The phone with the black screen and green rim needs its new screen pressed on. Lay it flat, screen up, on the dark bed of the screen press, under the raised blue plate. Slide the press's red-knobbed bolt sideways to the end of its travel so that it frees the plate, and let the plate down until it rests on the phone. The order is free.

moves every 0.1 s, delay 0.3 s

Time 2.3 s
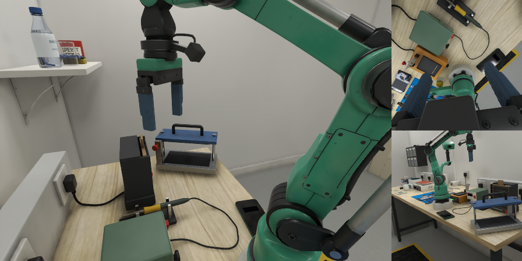C523 R487528331500600500543500590076

hold
R502503503500507500500
R506508509501519501500
R509512514502529501500
R511515517502535501500
R511516518502538501500
R512516519503539501500
R513516518503539501500
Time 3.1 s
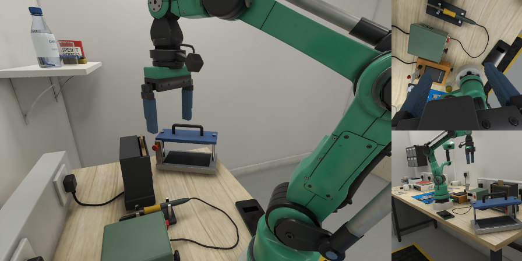C523 R490532336499600502569499573076

R515517518502539501500
R515517517502538501500
R516518517503539500500
R517518516503539499500
R518518515502539499500
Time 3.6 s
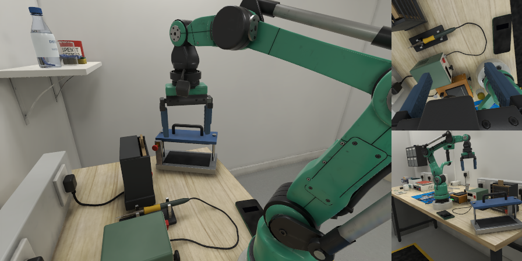C523 R497541345500600506600499510076

R520518514502539498500
R520518513502539498500
R521519512502539498500
R521519511502538498500
R521519510502539498500
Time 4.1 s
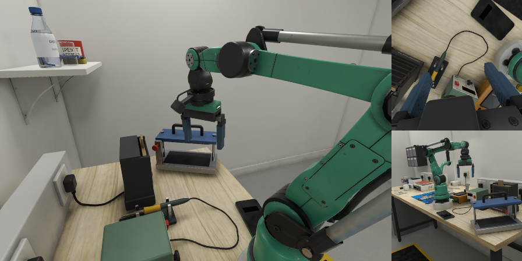C523 R506551353508599508581498441076

R521519509503539498500
R521520507502539498500
R521521506500539498500
R521522505499539497500
R521522503499539497500
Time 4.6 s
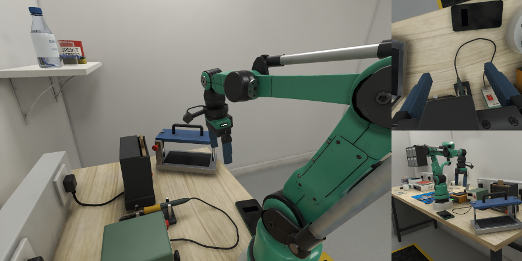C523 R518561359515599503522500402076

R520521502499539498500
R519521501499538498500
R517521500499539497500
R514520500499539497500
R513524500499536498500
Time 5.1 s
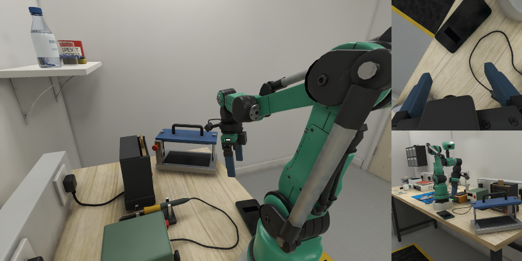C523 R529573361517598489451499413076

R514531500499532498500
R513535499498528499500
R510536498498525499500
R506525499499516499500
R502511500500507500500
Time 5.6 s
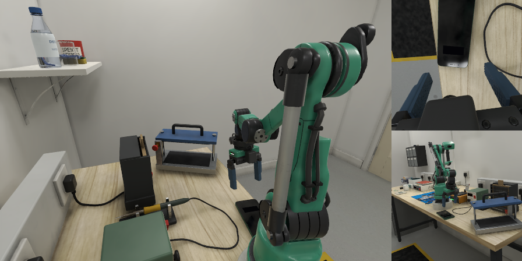C523 R537587361510597477408500461076

hold
R500500500
hold
R500506501
R500515503
R500520503
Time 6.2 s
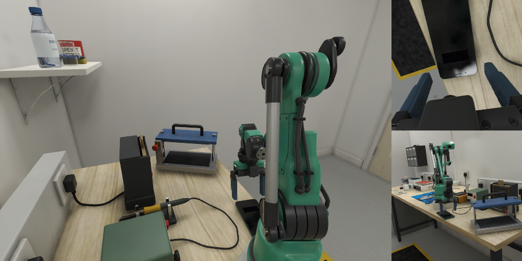C523 R539596360505597475402500481076

R500519502
R500513501
hold
hold
R500500500500500500474
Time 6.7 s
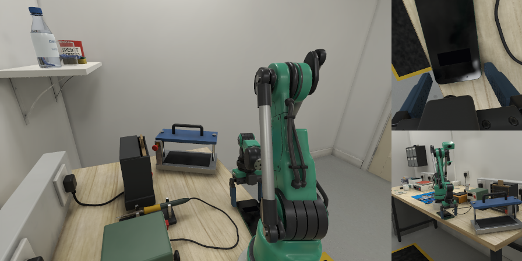C523 R539604361505597475402500480076

hold
hold
hold
hold
hold
R501485500500488500500
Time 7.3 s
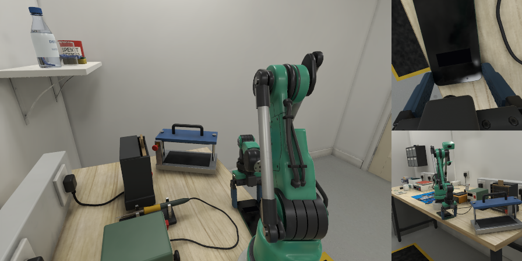C523 R539605361505597475402500480069

R500471500499476500500
R496470501499470500500
R493475502499467500500
R494484502498466500500
R495493502498466499500
R495497502499466499500
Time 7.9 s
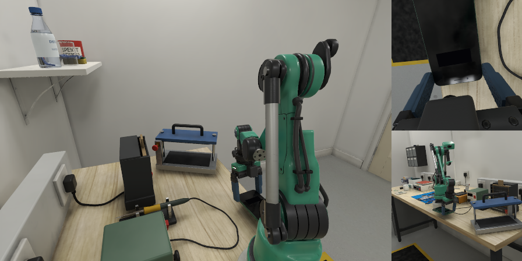C523 R538596362512596477411500453069

R494498502499466499500
R493498503498467499500
R492499503498467499500
R492499504499467499500
R491499503499466499500
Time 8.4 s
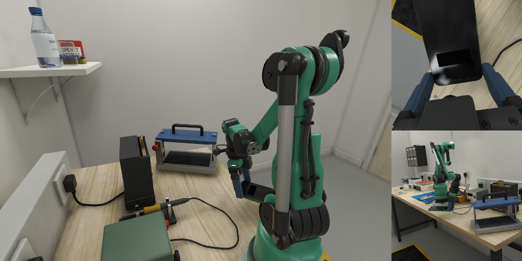C523 R535591363525596487457499410069

R491500504499465499500
R491500504499466499500
R490500505499467498500
R490500505499467498500
R490500505499467499500
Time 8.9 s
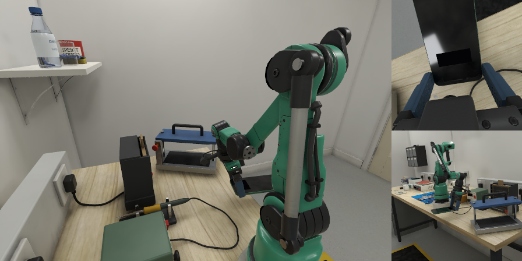C523 R531591365530595503519497402069

R489500506499465499500
R489500507499465499500
R489501507499466499500
R488501508500467499500
R486501510500467499500
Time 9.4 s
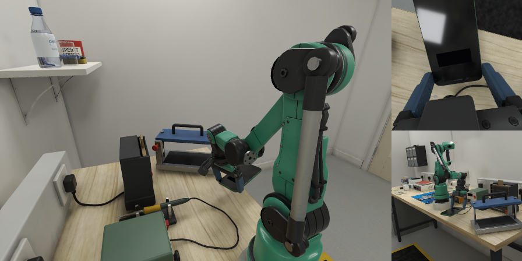C523 R525591368525595520574495432069

R483501513500466498500
R481502515501466499500
R480502516501467499500
R480503516501466499500
R481503517502466499500
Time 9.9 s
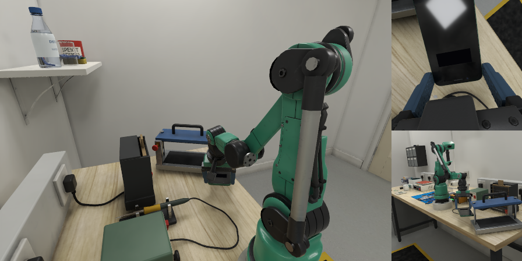C523 R518592373510595530599492490069

R482503517502467500500
R482502516501469500500
R485502514501473499500
R491501508501484499500
R497500503
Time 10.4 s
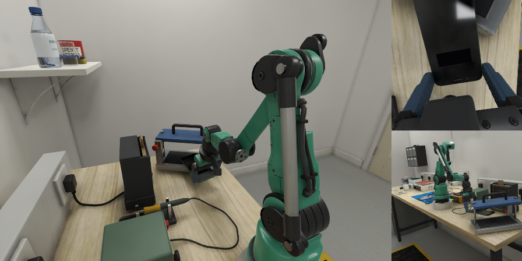C523 R507594382491594532586491550069

hold
R500499500500500501500
hold
hold
R497503509501500500500
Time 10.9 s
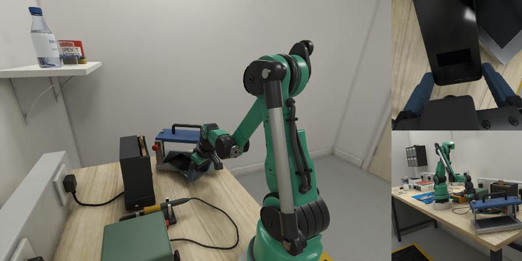C523 R503594386484594530571490570069

R494505518501500501500
R492506522501500501500
R492505521
R492505517501500501500
R493505513501500500510
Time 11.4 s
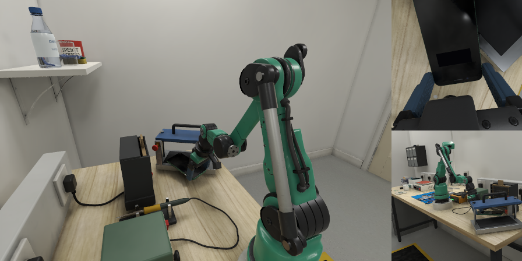C523 R501595389483594530571490570069

R496503507
R498501502
R500500500500500501500
hold
hold
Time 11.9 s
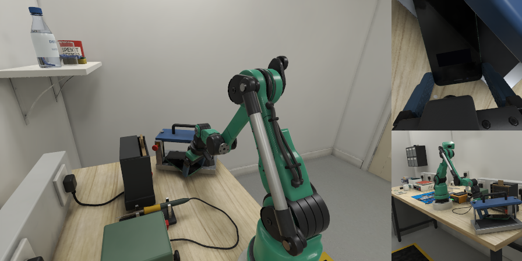C523 R498598397483594531571490570069

hold
R501494497
R500489493500500499500
R493492487498501497500
R484497482496503495500
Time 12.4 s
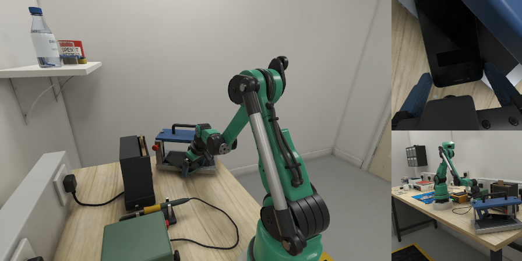C523 R498598397482594531571490570076

R479500480495504494500
R478501479495504493500
R477501478494504493500
R477502477494504493500
R483508483495503495500
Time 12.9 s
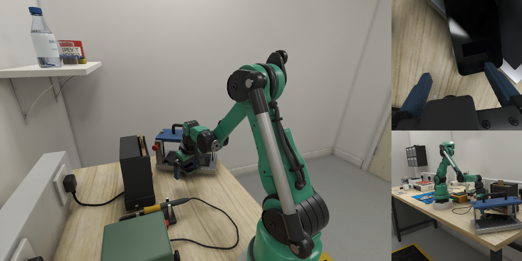C523 R491595389491596526573489568076

R493514492497502497500
R503511501499500499500
R512504508500497499500
R518500512500494499500
R521499513500493499500
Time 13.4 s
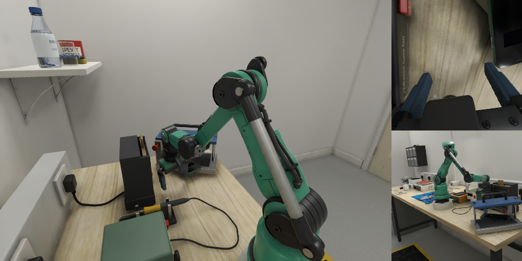C523 R483599381502598519575487565076

R520499515500494499500
R519499518500496499500
R517499519
R513500518
R510500516
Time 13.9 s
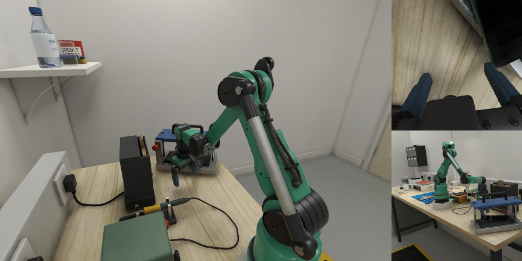C523 R493599388501598519568486572076

R508500513
R504500508
hold
hold
hold
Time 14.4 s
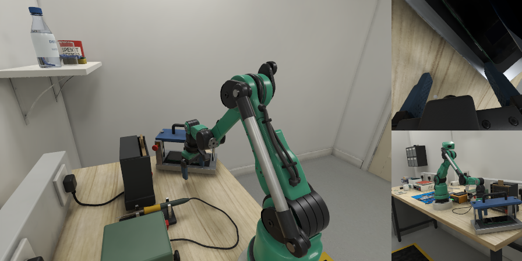C523 R499599396502598519568485572076

R495492488497505502500
R491484477494511505460
R489483481493514507500
R488485490493514508500
R486485498494514509500
R485484501494514509500
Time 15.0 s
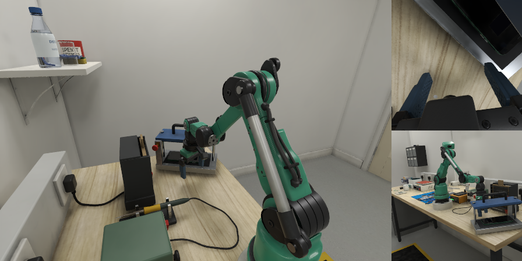C523 R497596392500599515573490567076

R484484503495514509500
R483483504495515509500
R483483504494514509500
R483483505494514510500
R484485505495514509500
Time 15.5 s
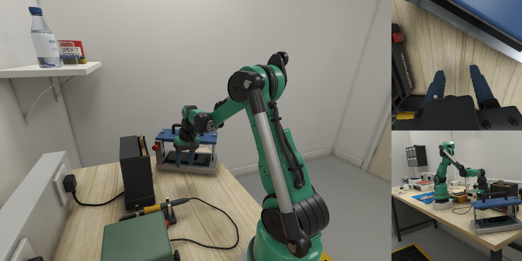C523 R490587390486599505588510546036

R485486505495515509500
R486488505495514509500
R485489506495514510500
R481488510497514510500
R477488514498514510500
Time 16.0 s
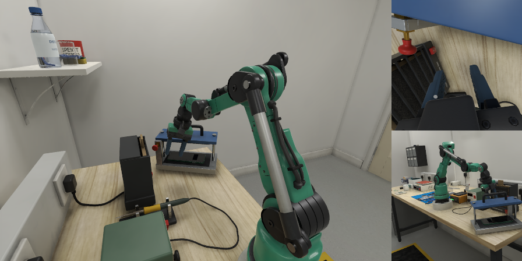C523 R481579393471596501594529519036

R478490515499513510500
R482494513499512509500
R489497508499508505500
R496499503500503502500
hold
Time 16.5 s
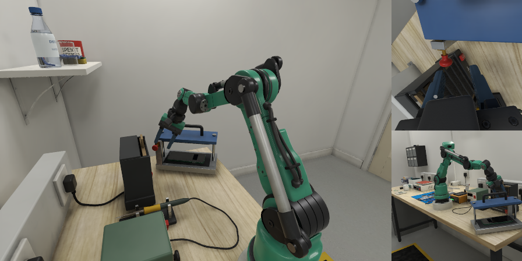C523 R471573398454589505589546493036

hold
R495509505
R491517509
R490519508
R492516505
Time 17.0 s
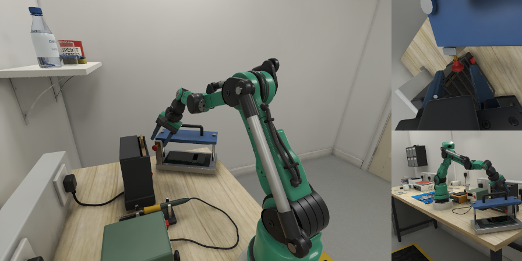C523 R468572400451587508586550487036

R495510502
R498503501
hold
R500500500500500500464
hold
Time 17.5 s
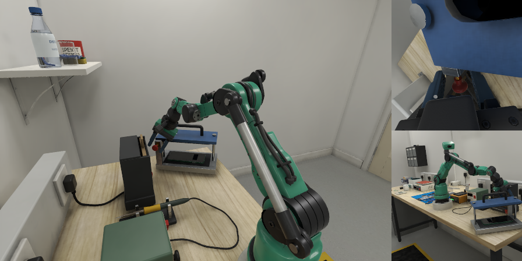C523 R464580404451587508586550487036

hold
hold
hold
hold
hold
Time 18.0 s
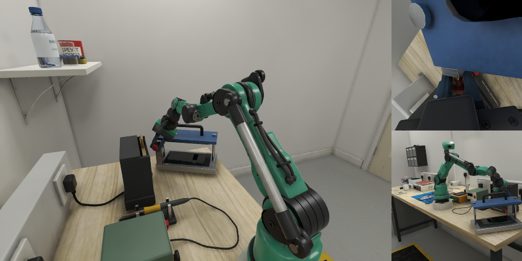C523 R464580404451587508586550487011

hold
R499499498
R499499496
R498499494
R498499492
R498499491
R498499491
R498499491
R497499492
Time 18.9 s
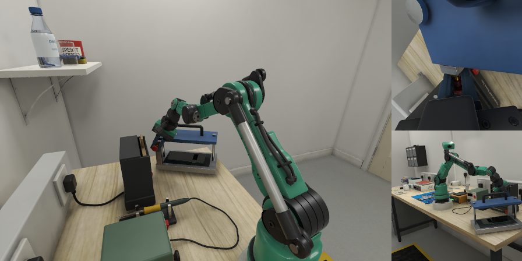C523 R464580403451587508586550487011

hold
hold
hold
R499499503
R500499508499500501525
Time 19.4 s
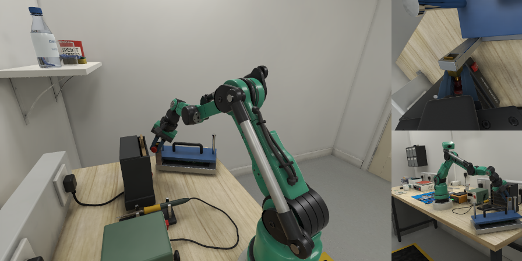C523 R463580400451587508586550487011

R500499506
hold
hold
hold
hold
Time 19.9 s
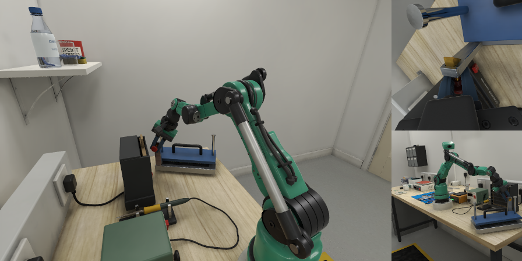C523 R463580402450587507586550488011

R501498500
R507489497
R514479494500500500524
R521474491
R525473488
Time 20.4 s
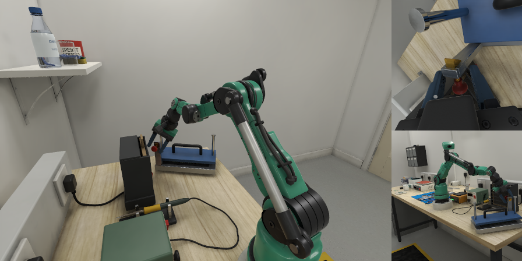C523 R464580403450586508585550487036

R525476487
R522481489
R513490494
hold
hold
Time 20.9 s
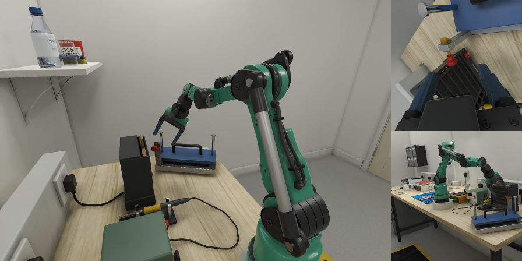C523 R474567397450586508585550487060

R500500500
hold
hold
hold
hold
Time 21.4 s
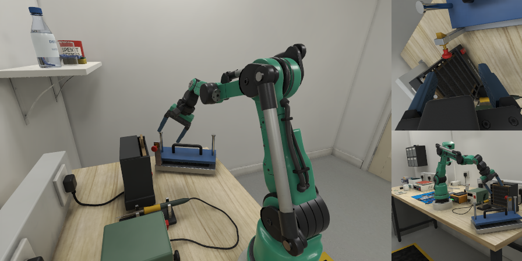C523 R478564396450586508585550487060

hold
hold
hold
hold
hold
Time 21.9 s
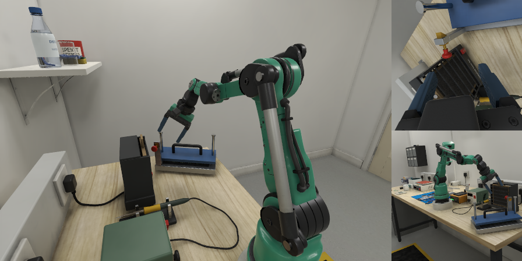C523 R478564396450586508585550487060

hold
hold
hold
hold
hold
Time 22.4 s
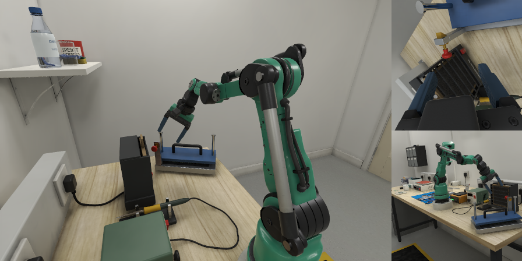C523 R478564396450586508585550487060

hold
hold
hold
hold
hold
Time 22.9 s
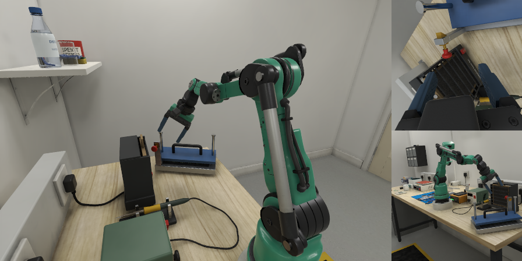C523 R478564396450586508585550487060

done
